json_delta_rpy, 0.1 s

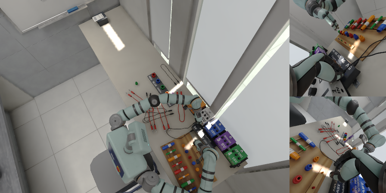R 516 -203 153, 0 0 -100, 16 99 0, 18, tips 13 24 104, 18 55 105, 4 55 105. L 644 -47 104, 0 0 -100, 11 99 0, 0, tips 13 -35 103, 18 -43 105, 3 -48 105. Base. Camera 182 -283 1509, 15 40 -90, 86 -50 -8

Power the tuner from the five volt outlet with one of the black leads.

{"right": {"grip": 0.23}, "left": {"position": {"x": -1.1, "y": 0.3, "z": -0.3}, "thumb": {"thumb_x": -0.4, "thumb_y": 0.9, "thumb_z": -0.3}}}
